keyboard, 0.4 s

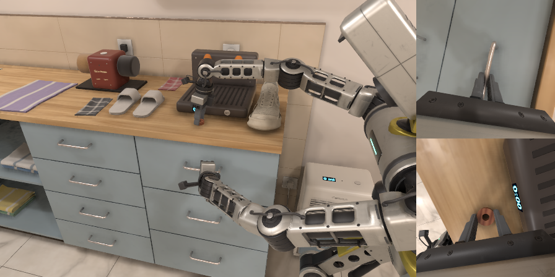R -44 538 1057, -16 98 6, 36 0 93, 36. L -30 684 924, -14 35 93, 10 -93 37, 10. Camera 815, -1 51 86, 100 2 0

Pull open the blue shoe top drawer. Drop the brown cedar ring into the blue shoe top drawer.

R> x36 L> a4 f1 s16 x10
